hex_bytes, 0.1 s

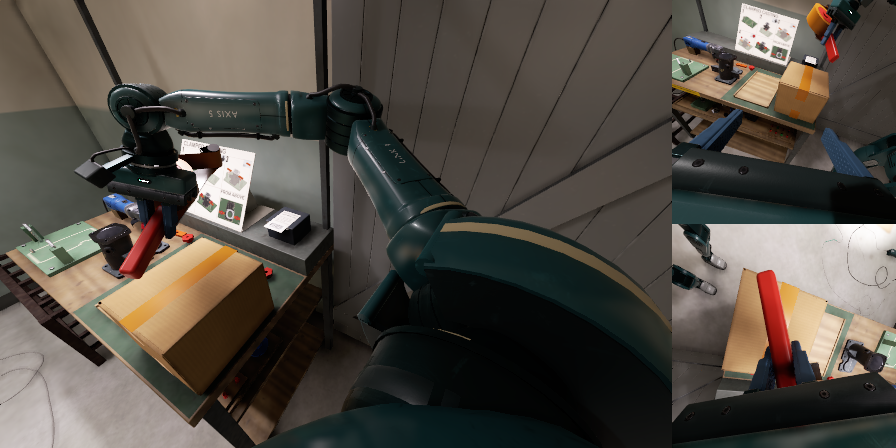R -328 251 336, -27 96 -10, -96 -27 -5, 22. L -591 255 -51, 27 42 86, 95 2 -31, 110. Base. Head -53 35. Camera 607, 0 58 82, 100 0 0

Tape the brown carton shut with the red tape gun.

80B80F7FF800800800FFF800800800800800800000800800800800800
